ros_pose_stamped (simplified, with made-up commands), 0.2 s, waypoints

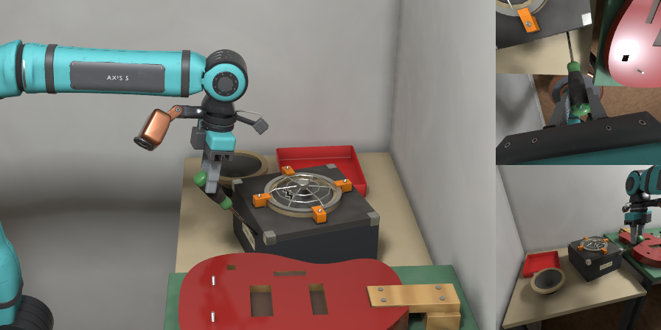R 413 -253 1015, -18 6 -98, -33 -95 0, 32. Base. Camera -357 -1456 1814, 52 72 -47, 81 -59 -2
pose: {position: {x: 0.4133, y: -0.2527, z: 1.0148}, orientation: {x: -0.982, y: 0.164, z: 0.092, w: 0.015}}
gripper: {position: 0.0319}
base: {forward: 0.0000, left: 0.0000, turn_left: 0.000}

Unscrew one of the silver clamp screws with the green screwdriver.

pose: {position: {x: 0.4636, y: -0.2701, z: 1.0411}, orientation: {x: -0.986, y: 0.165, z: 0.037, w: 0.006}}
gripper: {position: 0.0001}
base: {forward: 0.0001, left: 0.0001, turn_left: 0.000}
